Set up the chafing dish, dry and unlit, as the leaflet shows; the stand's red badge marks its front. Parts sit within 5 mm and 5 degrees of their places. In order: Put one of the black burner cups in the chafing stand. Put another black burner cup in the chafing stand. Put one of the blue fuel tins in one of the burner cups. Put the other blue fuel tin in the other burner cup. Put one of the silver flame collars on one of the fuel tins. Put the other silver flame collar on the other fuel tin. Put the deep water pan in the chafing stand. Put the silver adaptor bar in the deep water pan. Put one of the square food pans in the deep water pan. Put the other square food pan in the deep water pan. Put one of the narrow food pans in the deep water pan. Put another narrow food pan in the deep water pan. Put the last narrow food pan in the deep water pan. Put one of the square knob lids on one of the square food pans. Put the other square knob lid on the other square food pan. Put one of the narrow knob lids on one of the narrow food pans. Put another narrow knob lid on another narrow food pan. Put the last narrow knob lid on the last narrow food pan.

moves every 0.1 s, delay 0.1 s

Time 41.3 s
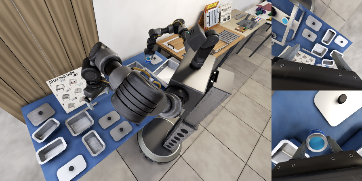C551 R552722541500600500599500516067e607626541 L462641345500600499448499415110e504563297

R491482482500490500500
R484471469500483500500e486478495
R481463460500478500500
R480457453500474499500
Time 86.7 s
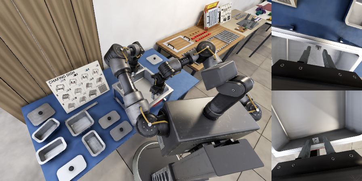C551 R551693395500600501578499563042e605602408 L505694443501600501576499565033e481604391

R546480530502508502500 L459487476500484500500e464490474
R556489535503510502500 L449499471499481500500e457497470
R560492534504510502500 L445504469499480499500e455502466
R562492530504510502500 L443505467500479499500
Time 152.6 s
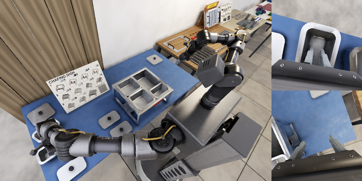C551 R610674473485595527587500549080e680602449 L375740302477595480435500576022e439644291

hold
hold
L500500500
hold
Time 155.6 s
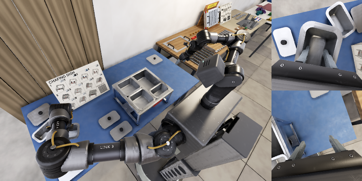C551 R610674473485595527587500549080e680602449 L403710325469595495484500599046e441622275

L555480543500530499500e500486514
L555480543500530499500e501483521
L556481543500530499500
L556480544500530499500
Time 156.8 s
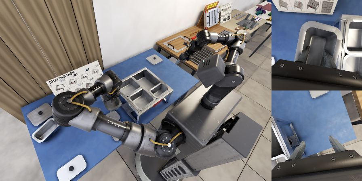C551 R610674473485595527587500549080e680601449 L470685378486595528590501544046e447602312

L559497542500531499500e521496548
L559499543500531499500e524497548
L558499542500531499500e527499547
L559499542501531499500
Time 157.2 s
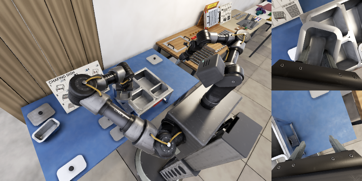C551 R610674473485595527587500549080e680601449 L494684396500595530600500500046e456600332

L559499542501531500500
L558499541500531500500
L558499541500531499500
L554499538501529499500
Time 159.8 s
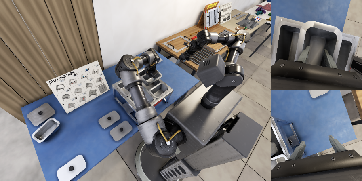C551 R610674473485595527587500549080e680602449 L548691435524595520564500423046e496606372

L499533499
L500530499
L501522500
L501514500
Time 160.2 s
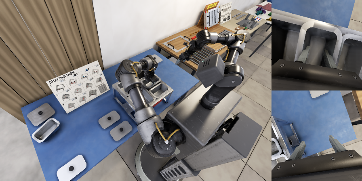C551 R610674473485595527587500549080e680602449 L548704436524595520564500423046e496616375

L500508498
L500505497
hold
L500502498
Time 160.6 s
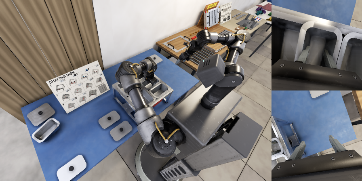C551 R610674473485595527587500549080e680602449 L548707435524595520564500423046e495619376

hold
hold
L500501499500500500482
L500499499
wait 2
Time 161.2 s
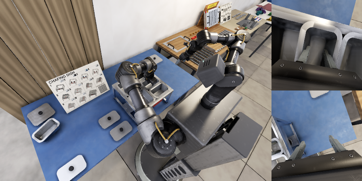C551 R610674473485595527587500549080e680602449 L548707435525595519564499423038e495619375

hold
hold
hold
L500488500
L499474499
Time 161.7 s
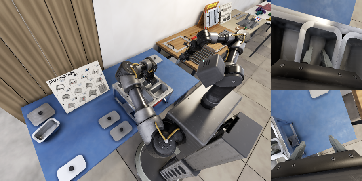C551 R610674473485595527587500549080e680602449 L548707435524595520564500423028e495619375

L496460497
L492456493
L480465483
L468480473
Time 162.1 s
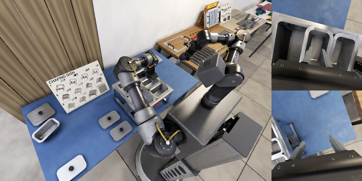C551 R610674473485595527587500550080e680602449 L546691433524595520564500423028e493609372

L458494467
L456502465
L465505471
L477504480e480498482
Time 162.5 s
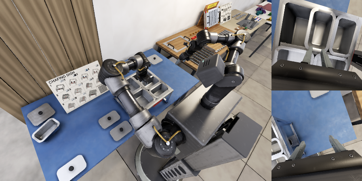C551 R610674473485595527587500550080e680602449 L529688419524595520564500423028e477605361

L489502491
hold
hold
L500500500
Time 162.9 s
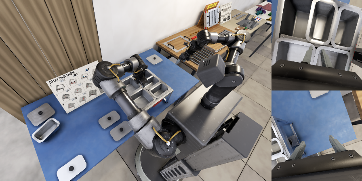C551 R610674473485595527587500549080e680602449 L525689416524595520564500423028e471604355

B501500500
B508500500
B520500500
B534500500
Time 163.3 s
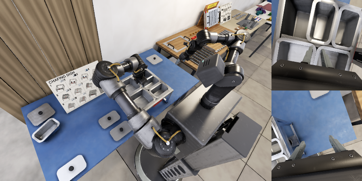C551 R609673474485595527587500549080e679602450 L524688417524595520564500423028e471604356

B546500500
B557500500
B561500500
B562500500
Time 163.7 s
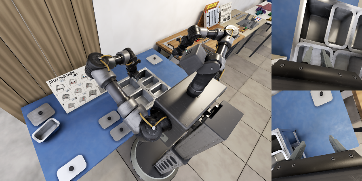C551 R596674490485595527587500549080e668602464 L511689433524595520564500423028e459604370

B559500500
B552500500
B543500500
B530500500
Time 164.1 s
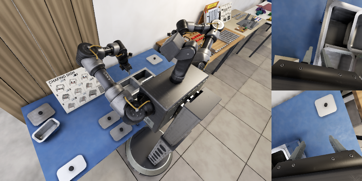C551 R580674509485595527587500549080e652602483 L495689452524595520564499423028e444604389

B516500500
hold
hold
hold
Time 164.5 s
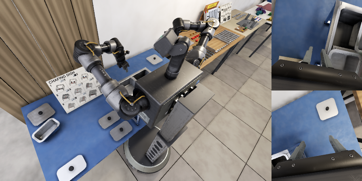C551 R577674513485595527587500549080e647601490 L492689456524595520564499423028e438604396

hold
hold
L490501494500493500494
L480501483500485500500
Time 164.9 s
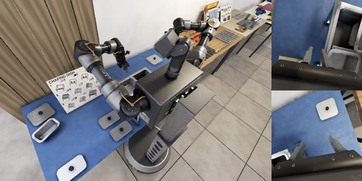C551 R577674513485595527587500549080e647602489 L492689456524595520565500424028e438604396

L467501472500475500500
L455503465500468500500
L449504462500464500500
L447504460499463500500e473497457
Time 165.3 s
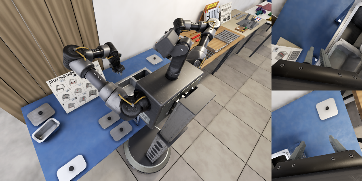C551 R577674513485595527587500549080e647602489 L477690444515595528588500453022e428605385

L447504459499462500500e477496457
L448505458499461500500e479499458
L447508458500461500500e481502458
L446511457500461500500
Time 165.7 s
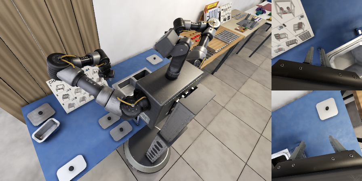C551 R577674513485595527587500549080e647602489 L455692427499595531600499507022e418605366

L446515457499462500500
L447516457499462500500
L447516456499461501500e490510466
L448516456499461501500e492509467
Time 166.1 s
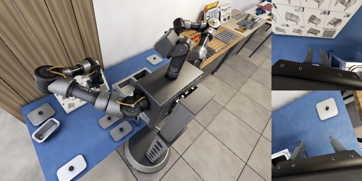C551 R577674513485595527587500549080e647602489 L433698409483595526581499558022e411609349

L448516457499462500500e493510466
L447516456499461500500e494512466
L448516455499461501500e495513468
L449516455499462501500e497513471
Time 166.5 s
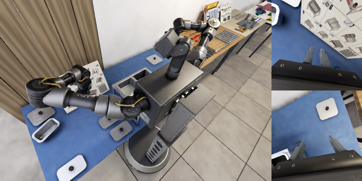C551 R577674513485595527587500549080e647602489 L411705390472595512538499593022e408613334

L449516455499462500500e498513473
L449515456500461500500e499513476
L450515456500462501500e500511481
L450516456499462501500
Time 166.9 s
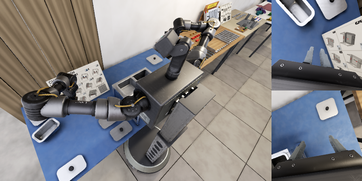C551 R577674513485595527587500549080e647601489 L390711371471595495483500599022e407619322

L450516456499462500500
L451515457500462500500
L453514458500463501500
L457513463500467501500
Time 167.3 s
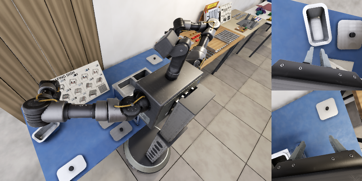C551 R577674513485595527587500549080e647602489 L370718353478595480434501575022e407624318

L468510473500475501500e498507513
L478506482500483501500e498506513
L489502493500492501500e499504507
Le500501502
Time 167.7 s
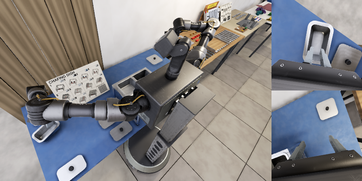C551 R577674513485595527587500549080e647602489 L358722342485595473413501550022e406628322

hold
hold
hold
hold
L495503493
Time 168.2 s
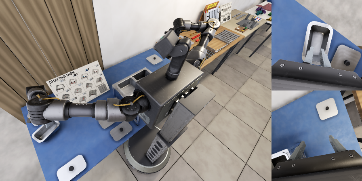C551 R577674513485595527587500549080e647602489 L358722342485595473413500549022e406628322

L491507486
L490516483
L491525486
L495531492
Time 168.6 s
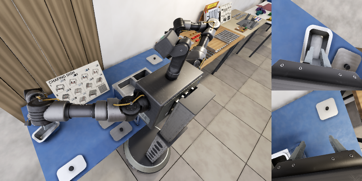C551 R577674513485595527587500549080e647602489 L355725337485595473413500549022e406631321

L498533497e499524506
L500526500
L501518500500500500539
L501510501
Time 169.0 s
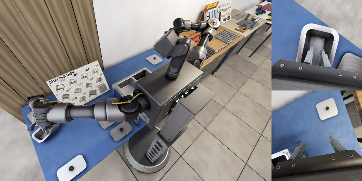C551 R577674513485595527587500549080e647602489 L354738335485595473413501549022e406639324

hold
hold
hold
hold
